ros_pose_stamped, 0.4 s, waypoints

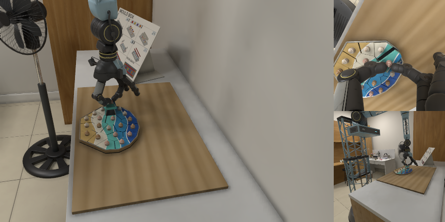R 558 260 69, 1 0 -100, 84 54 1, 8, tips 0 -17 158, 30 111 168, 0 14 160, -30 111 167. Base. Camera 441 -645 615, 30 78 -54, 94 -32 6
pose: {position: {x: 0.5581, y: 0.2601, z: 0.0695}, orientation: {x: 0.479, y: 0.878, z: 0.003, w: 0.005}}
gripper: {position: 0.0076}
thumb: {thumb_x: 0.0000, thumb_y: -0.0174, thumb_z: 0.1582}
index: {index_x: 0.0303, index_y: 0.1106, index_z: 0.1676}
middle: {middle_x: 0.0000, middle_y: 0.0135, middle_z: 0.1603}
ring: {ring_x: -0.0303, ring_y: 0.1113, ring_z: 0.1672}
base: {forward: 0.0000, left: 0.0000, turn_left: 0.000}

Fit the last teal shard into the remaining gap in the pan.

pose: {position: {x: 0.5555, y: 0.2585, z: 0.0499}, orientation: {x: 0.490, y: 0.872, z: 0.003, w: 0.005}}
gripper: {position: 0.0000}
thumb: {thumb_x: 0.0000, thumb_y: -0.0148, thumb_z: 0.1569}
index: {index_x: 0.0303, index_y: 0.1099, index_z: 0.1673}
middle: {middle_x: 0.0000, middle_y: 0.0094, middle_z: 0.1584}
ring: {ring_x: -0.0303, ring_y: 0.1112, ring_z: 0.1673}
base: {forward: 0.0001, left: 0.0000, turn_left: 0.000}
